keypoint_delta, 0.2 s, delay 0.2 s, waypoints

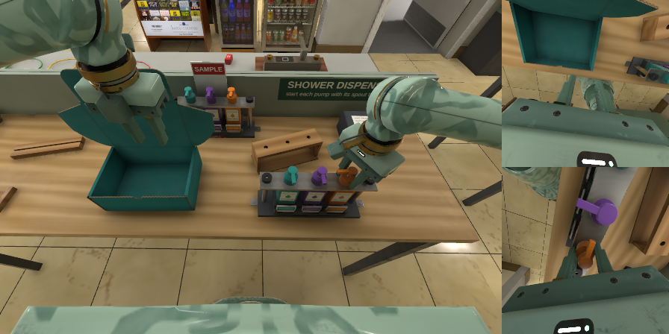R 226 412 259, 0 100 1, -53 -1 85, 31. L -192 294 275, 0 100 0, 100 0 -9, 36. Base. Head 0 55. Camera 1355, 0 82 57, 100 0 0

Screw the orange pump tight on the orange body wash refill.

R500500501482499524518500474 L501500501498501499498500501 B500499500
